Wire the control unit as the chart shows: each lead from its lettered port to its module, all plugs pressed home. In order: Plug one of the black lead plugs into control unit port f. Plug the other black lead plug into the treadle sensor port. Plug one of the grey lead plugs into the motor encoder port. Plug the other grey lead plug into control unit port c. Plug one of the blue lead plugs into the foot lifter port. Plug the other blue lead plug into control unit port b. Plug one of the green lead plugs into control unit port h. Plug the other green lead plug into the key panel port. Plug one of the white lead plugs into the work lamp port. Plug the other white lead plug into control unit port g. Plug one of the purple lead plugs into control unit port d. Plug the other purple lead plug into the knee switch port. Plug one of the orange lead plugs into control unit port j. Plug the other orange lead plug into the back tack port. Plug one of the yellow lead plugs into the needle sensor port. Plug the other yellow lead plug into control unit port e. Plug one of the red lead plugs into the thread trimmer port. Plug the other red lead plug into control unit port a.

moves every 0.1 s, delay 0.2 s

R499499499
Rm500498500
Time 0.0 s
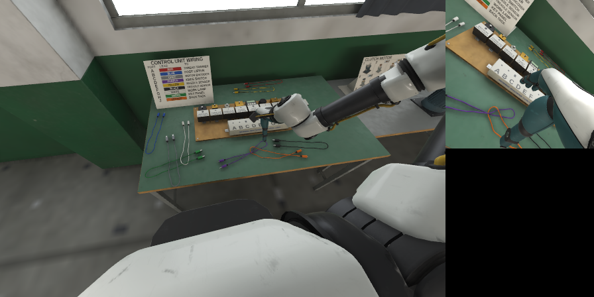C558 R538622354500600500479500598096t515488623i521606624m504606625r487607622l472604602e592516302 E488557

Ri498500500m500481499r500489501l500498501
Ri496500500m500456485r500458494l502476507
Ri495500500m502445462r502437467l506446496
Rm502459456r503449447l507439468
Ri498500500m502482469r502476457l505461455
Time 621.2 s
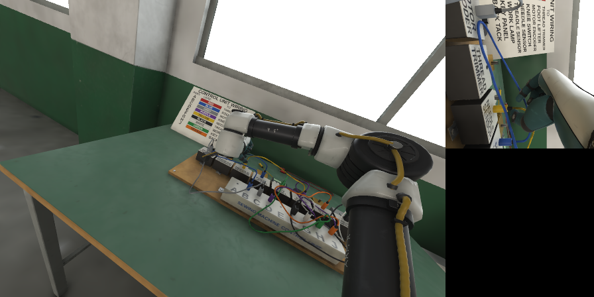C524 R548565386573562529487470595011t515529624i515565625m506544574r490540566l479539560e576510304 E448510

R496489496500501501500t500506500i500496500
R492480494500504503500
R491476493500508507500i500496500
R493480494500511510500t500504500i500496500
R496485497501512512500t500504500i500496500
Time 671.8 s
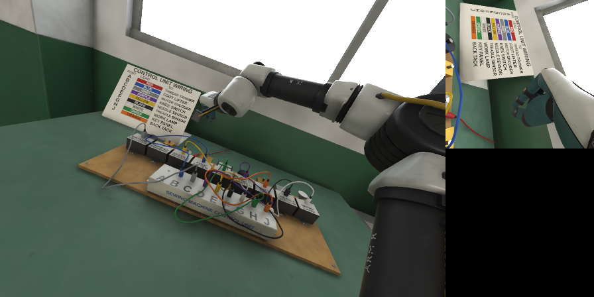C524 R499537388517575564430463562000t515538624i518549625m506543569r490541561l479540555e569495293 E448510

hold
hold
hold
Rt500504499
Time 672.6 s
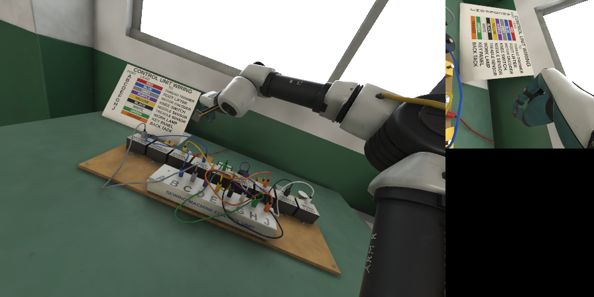C524 R499537388517575564430463562000t515538624i518549625m506543568r490541561l479540555e569495293 E448510

hold
Rr500500499
Rl500500499
hold
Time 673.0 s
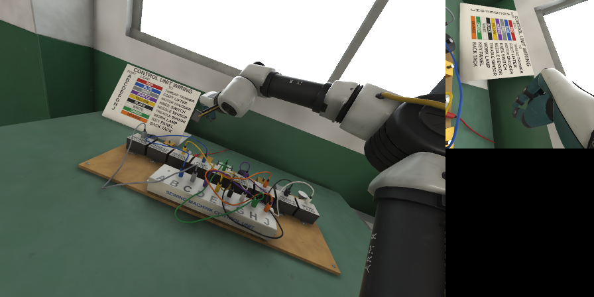C524 R499537388517575564430463561000t515538623i518549625m506543568r490541561l479540555e569495293 E448510

hold
hold
hold
Ri501502500
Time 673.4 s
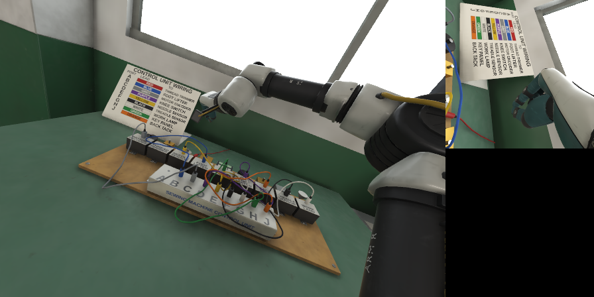C524 R499537388517575564430463562000t515538623i518549625m506543568r490541560l478540555e569495293 E448510

Rt500504499
Ri500502500
hold
hold
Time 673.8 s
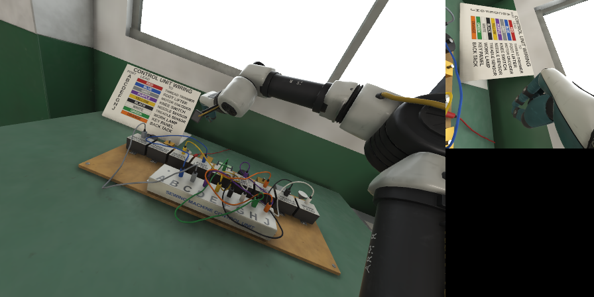C524 R499537388517575564430463562000t515538624i519549625m506543568r490541560l478540555e569495293 E448510

Ri500502500
Ri500502500
Ri500502500
Ri500502500
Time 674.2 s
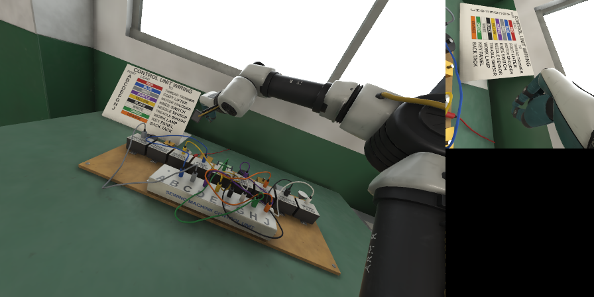C524 R499537388517575564430463562000t515538624i518549625m506543568r490541560l478540555e569495293 E448510

Ri500502500
Ri500502500
Ri500502500
Ri500502500
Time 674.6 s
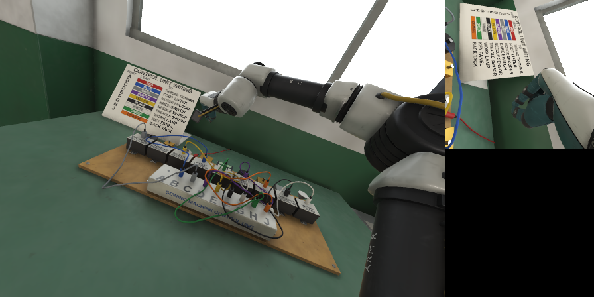C524 R499537388517575564430463562000t515538624i518549625m506543568r490541560l478540555e569495293 E448510

Ri500502500
Ri500502500
Ri500502500
Ri500502500
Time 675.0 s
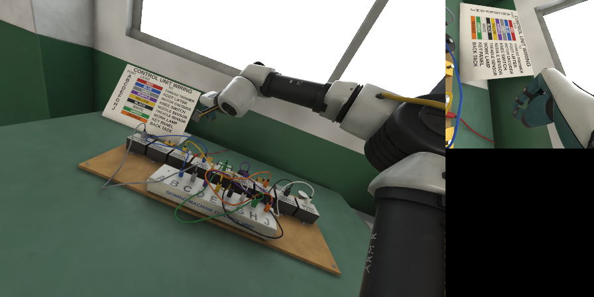C524 R499537388517575564430463562000t515538624i518549625m506543568r490541560l478540555e569495293 E448510

Ri500502500
Ri500502500
Ri500502500
Ri500502500
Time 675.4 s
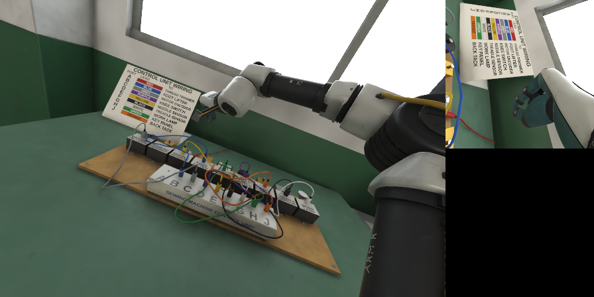C524 R499537388517575564430463562000t515538624i518549625m506543568r490541560l478540555e569495293 E448510

Ri500502500
Rt500503498i500502500
Ri500502500
Ri500502500
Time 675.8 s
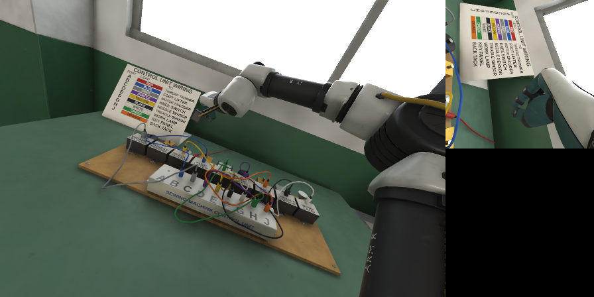C524 R499537388517575564430463562000t515538624i519549625m506543568r490541560l478540555e569495293 E448510

Ri500502500
Rt500504499i500502500
Ri500502500
Ri500502500
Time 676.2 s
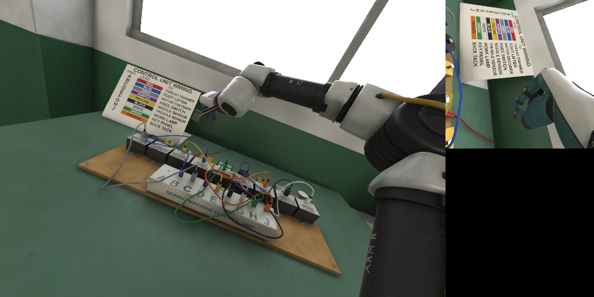C524 R499537388517575564430463562000t515537623i519549625m506543568r490541560l478540555e569495293 E448510

Ri500502500
Ri500502500
Ri500502500
Ri500502500
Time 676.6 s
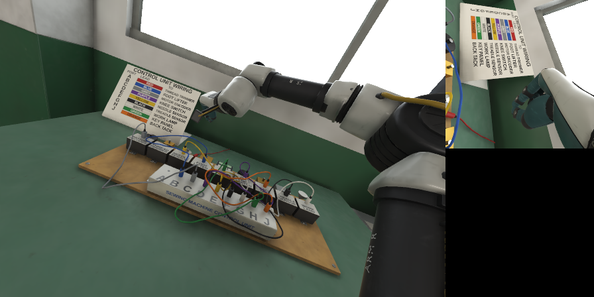C524 R499537388517575564430463561000t515538623i519549625m506543568r490541560l478540555e569495293 E448510

Ri500502500
Ri500502500
Ri500502500
Ri500502500
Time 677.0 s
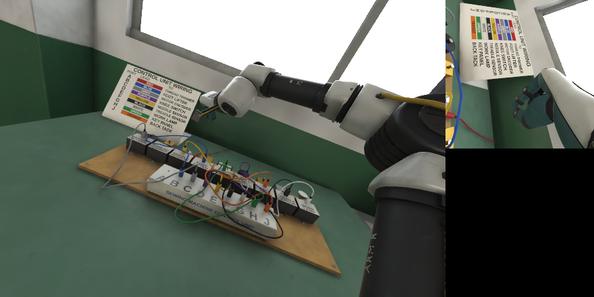C524 R499537388517575564430463562000t515538623i519549625m506543568r490541560l478540555e569495293 E448510

Ri500502500
Ri500502500
Ri500502500
Ri500502500
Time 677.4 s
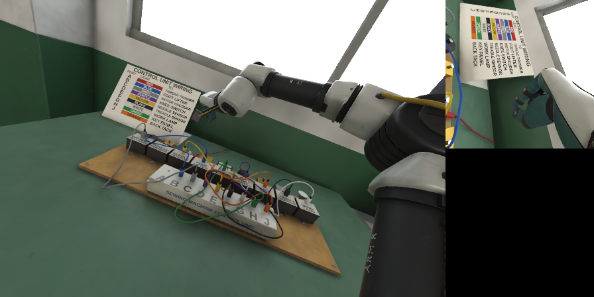C524 R499537388517575564430463562000t515538623i519549625m506543568r490541560l478540555e569495293 E448510

Ri500502500
Ri500502500
hold
hold
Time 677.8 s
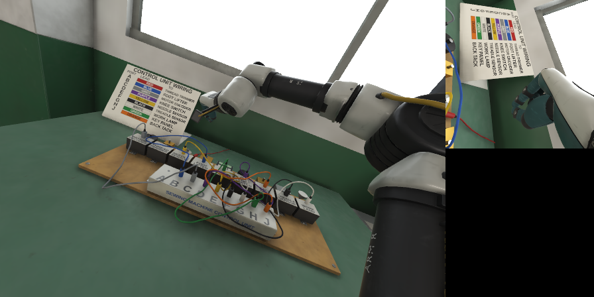C524 R499537388517575564430463562000t515538623i519549625m506543568r490541560l478540555e569495293 E448510

hold
hold
hold
hold
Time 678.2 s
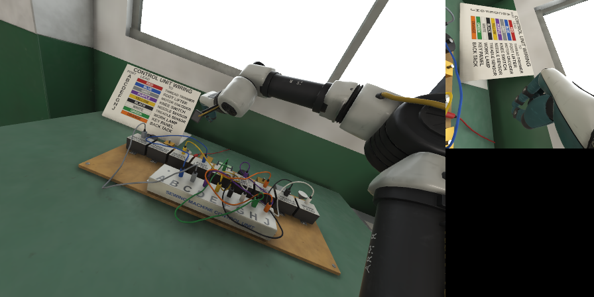C524 R499537388517575564430463562000t515538623i519549625m506543568r490541560l478540555e569495293 E448510

hold
hold
hold
hold
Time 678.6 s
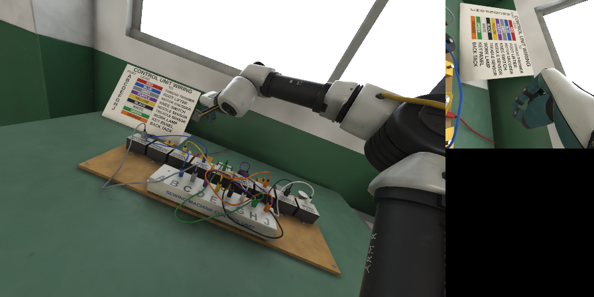C524 R499537388517575564430463562000t515538623i519549625m506543568r490541560l478540555e569495293 E448510

hold
hold
hold
hold
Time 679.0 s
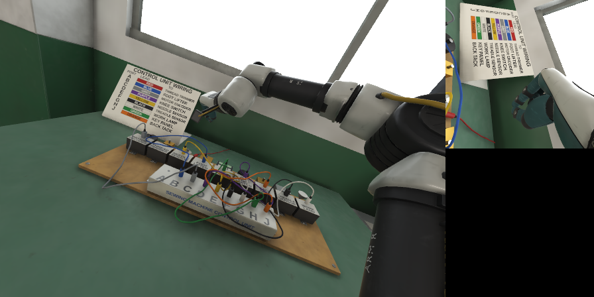C524 R499537388517575564430463562000t515538623i519549625m506543568r490541560l478540555e569495293 E448510

hold
hold
hold
hold
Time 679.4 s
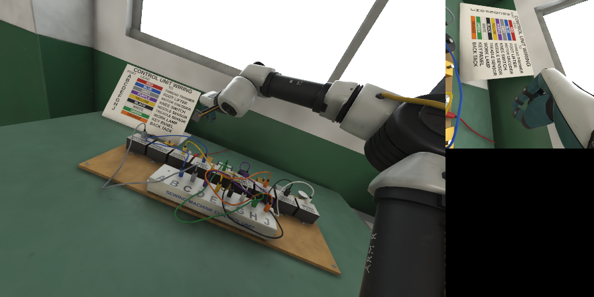C524 R499537388517575564430463561000t515538623i519549625m506543568r490541560l478540555e569495293 E448510

hold
hold
hold
hold
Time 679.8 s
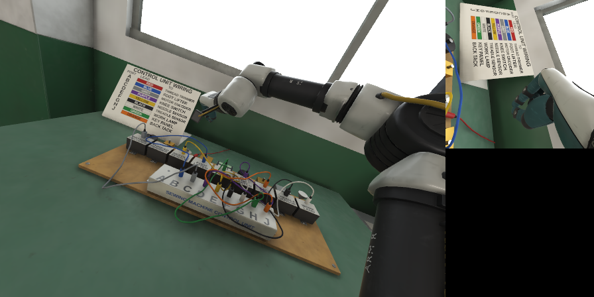C524 R499537388517575564430463562000t515538623i519549625m506543568r490541560l478540555e569495293 E448510

hold
hold
hold
Rt500505499
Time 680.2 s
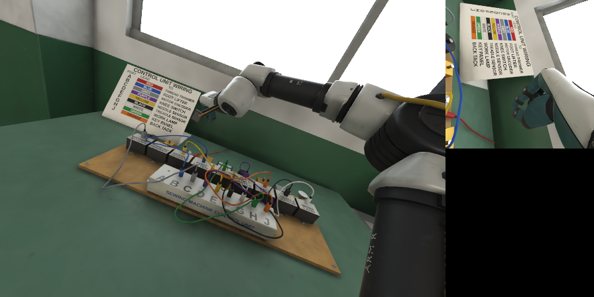C524 R499537388517575564430463562000t515538623i519549625m506543568r490541560l478540555e569495293 E448510

hold
hold
Rt500504499
hold
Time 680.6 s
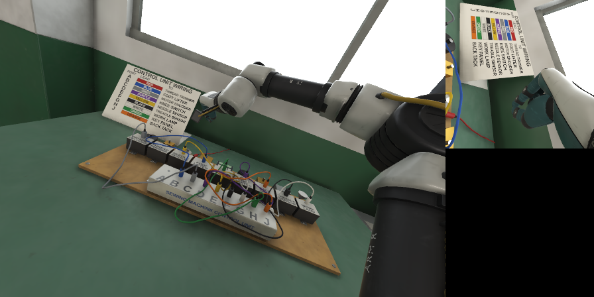C524 R499537388517575564430463562000t515538623i519549625m506543568r490541560l478540555e569495293 E448510

hold
hold
hold
hold
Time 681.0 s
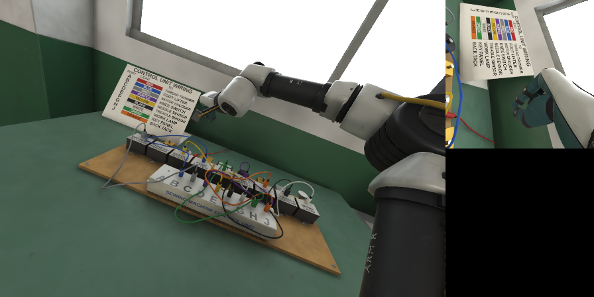C524 R499537388517575564430463561000t515538623i519549625m506543568r490541560l478540555e569495293 E448510

hold
hold
hold
hold
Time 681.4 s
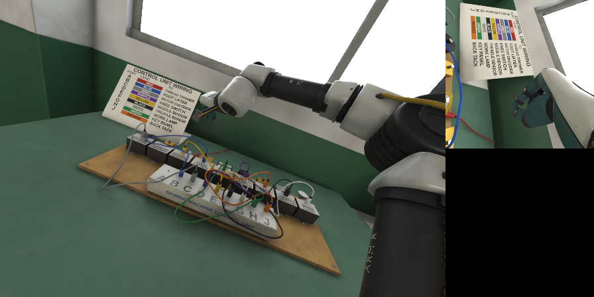C524 R499537388517575564430463562000t515538623i519549625m506543568r490541560l478540555e569495293 E448510

hold
hold
hold
hold
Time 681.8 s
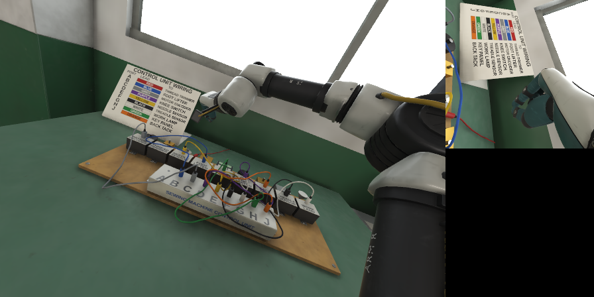C524 R499537388517575564430463562000t515538623i519549625m506543568r490541560l478540555e569495293 E448510

hold
hold
hold
B503502498
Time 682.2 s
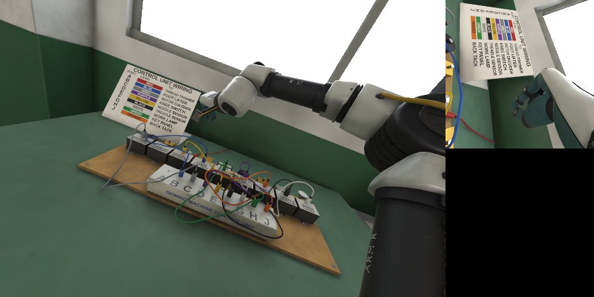C524 R499537388517575564430463562000t515538623i519549625m506543568r490541560l478540555e569495293 E448510

B510507492
R499498499 B519514483
Ri500501500 B529521474
B537527468
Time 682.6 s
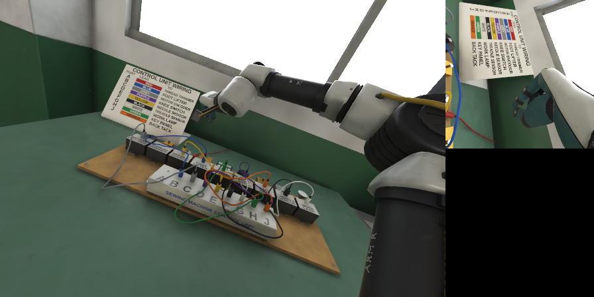C524 R498537388517575564430463561000t515538623i519549625m506543568r490541560l478540555e567495293 E448510

B543531463
B545532461
B546532460
B545531461
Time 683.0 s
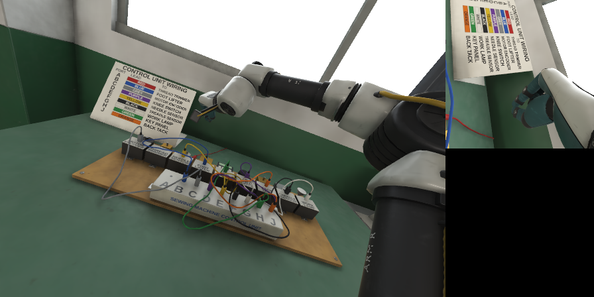C524 R498537388517575564430463561000t514538623i519549625m506543568r490541560l478540555e568495293 E448510

B540529465
B533524471
B524518479
B515510487
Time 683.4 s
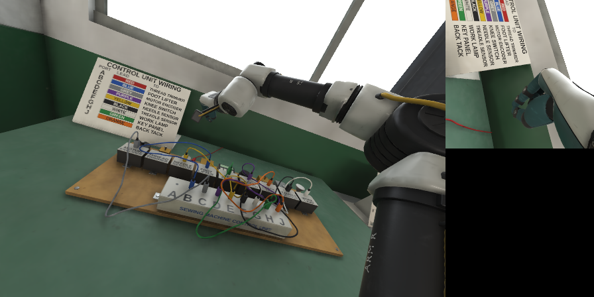C524 R499537388517575564430463562000t514538623i519549625m506543568r490541560l478540555e570495293 E448510

Ri500502500
Ri500502500
Ri500502500
Ri500502500
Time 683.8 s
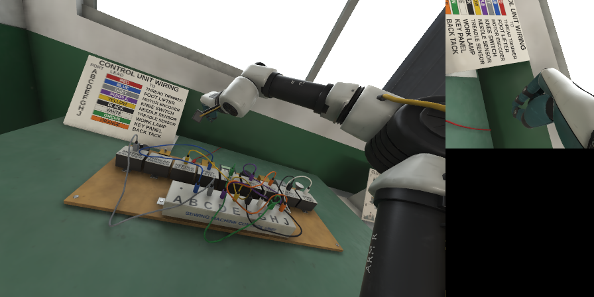C524 R499537388517575564430463562000t514538623i519549625m506543568r490541560l478540555e571495293 E448510

Ri500502500
Rt500503499i500502500
Ri500502500
Ri500502500
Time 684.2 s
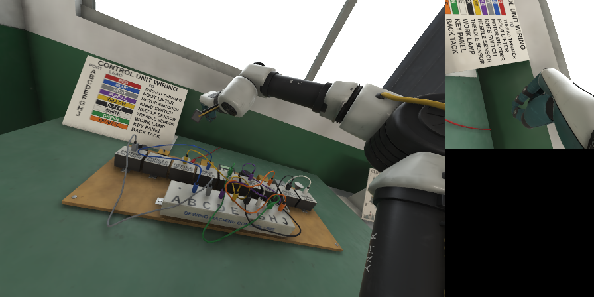C524 R499537388517575564430463562000t514538623i519549625m506543568r490541560l478540555e569495293 E448510

Ri500502500
Ri500502500
Ri500502500
Ri500502500
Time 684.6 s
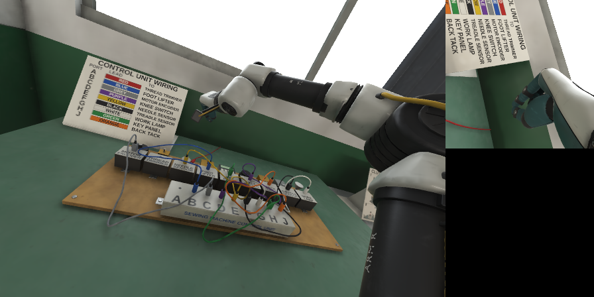C524 R499536388517575564430463562000t514538623i519549625m506543568r490541560l478540555e569495293 E448510

Ri500502500
Ri500502500
hold
hold
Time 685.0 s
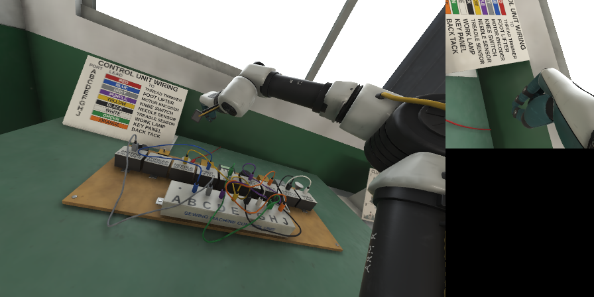C524 R499537388517575564430463562000t514538623i519549625m506543568r490541560l478540555e569495293 E448510

hold
hold
hold
Rt500504499
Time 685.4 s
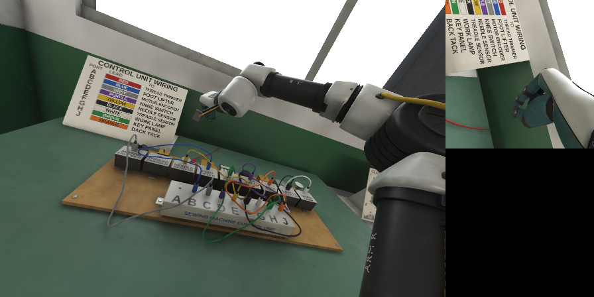C524 R499537388517575564430463562000t514538623i519549625m506543568r490541560l478540555e569495293 E448510

hold
hold
hold
hold
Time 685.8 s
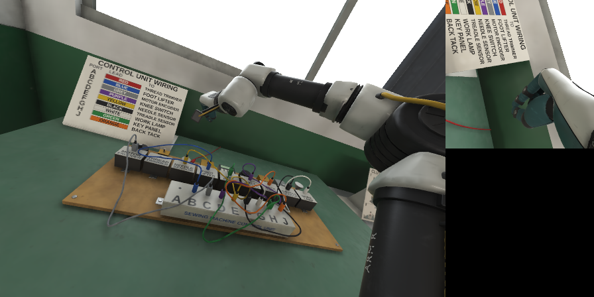C524 R499537388517575564430463562000t514538624i519549625m506543568r490541560l478540555e569495293 E448510

R503499500499503502500t500502499i500503500l501500501
R506499502497507504500t500496500i499509502m500500502r500500502l500500502
R508500503496510507500t500489500i498517502m500500505l500499504
R509501504495512508500t500487500i499518501m500500506l500499504
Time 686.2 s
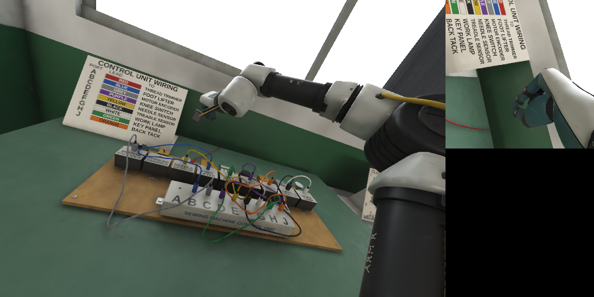C524 R500537389518576562434462565000t514537623i519550625m506543569r490541561l479540555e569495294 E448510

R511501504495514509500t500491500i498514499r500500502
R512501504494516510500t500497500i498506499
R511501504495517511500i498501499r500500502
R511501503495517511500t500501501i499499500r500500502
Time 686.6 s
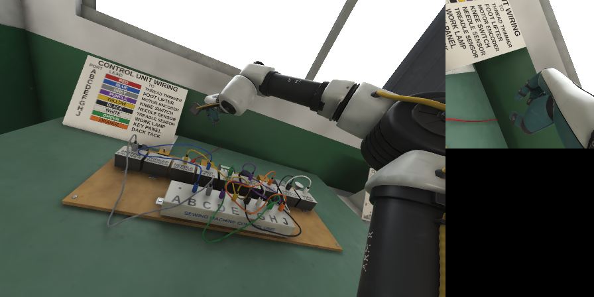C524 R504538390518583553453460579015t514526623i516568626m506543574r490541564l478539559e567495294 E448510

R511500503495516511500t500501501
R511500503496516511500t500502500i499500500r500499501
R510501502496517511500r500499501
R509501502497517510500
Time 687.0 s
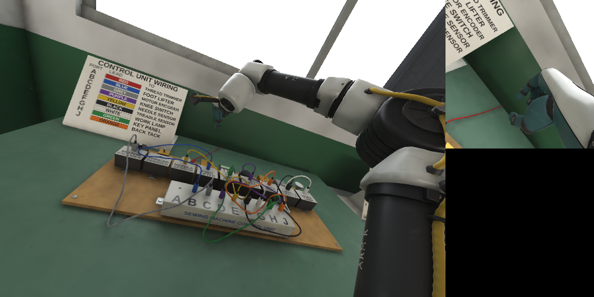C524 R508539392516588544475461588014t514526624i515567626m506543574r490541565l478539559e565495295 E448510

R509500501497516510500
R509500501498517511500
R509500500498517511500
R509500500498517511500
